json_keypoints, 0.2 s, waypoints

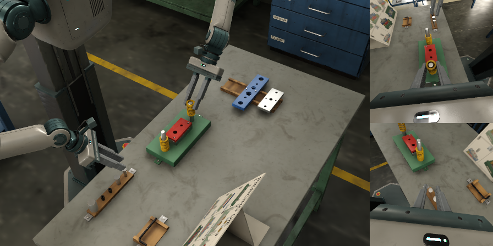R 387 -249 93, 40 44 -80, 74 -67 0, 27. L 455 90 112, -3 -69 -72, -100 5 0, 31. Base. Camera 1090 -808 1214, -40 54 -74, 84 55 -6
{"right": {"points": [338.1, -301.9, 188.5, 369.3, -232.8, 92.5, 404.0, -264.5, 92.5]}, "left": {"points": [459.0, 173.5, 198.5, 429.7, 91.3, 112.3, 480.8, 89.0, 112.3]}, "base": [0.0, 0.0, 0.000]}

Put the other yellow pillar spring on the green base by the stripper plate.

{"right": {"points": [338.0, -301.9, 188.4, 369.1, -232.8, 92.4, 403.8, -264.4, 92.4]}, "left": {"points": [458.5, 173.5, 168.5, 434.6, 91.1, 82.1, 475.5, 89.3, 82.2]}, "base": [0.0, 0.1, 0.000]}
